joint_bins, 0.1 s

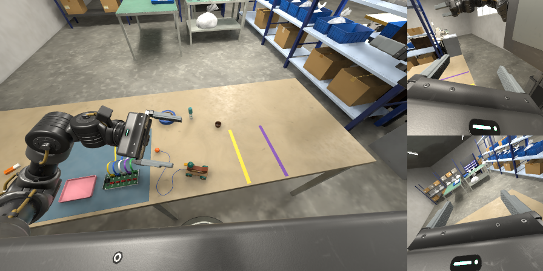R joints 57 111 -46 143 -17 -38 -48, 460 -485 551, 100 -7 -7, -9 -95 -29, 110. L joints 33 38 -20 138 -56 21 -124, 332 61 402, -18 -98 -7, -92 19 -35, 110. Torso joints 822. Base. Head -3 54. Camera 122 -6 708, 59 -3 -81, -6 -100 0

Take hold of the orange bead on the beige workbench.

130 130 125 128 130 129 127 255 128 128 128 130 128 127 129 255 128 131 128 135 128 128
